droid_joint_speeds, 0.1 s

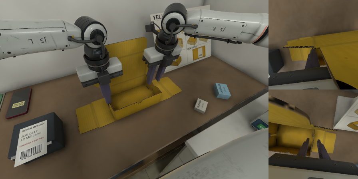R joints 99 57 -94 109 -92 85 -132, 478 -265 79, 18 1 -98, 8 -100 0, 36. L joints 106 1 -106 77 -71 79 -103, 459 -50 64, 0 0 -100, 7 -100 0, 0. Torso joints 291. Base. Camera 143 -31 440, 63 -27 -73, -39 -92 0

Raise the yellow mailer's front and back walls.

[-0.24, 0.05, -0.14, 0.12, -0.26, -0.28, 0.10, 0.72, 0.00, 0.00, 0.00, 0.00, 0.00, 0.00, 0.00, 1.00, -0.002, 0.000, 0.000, 0.00]
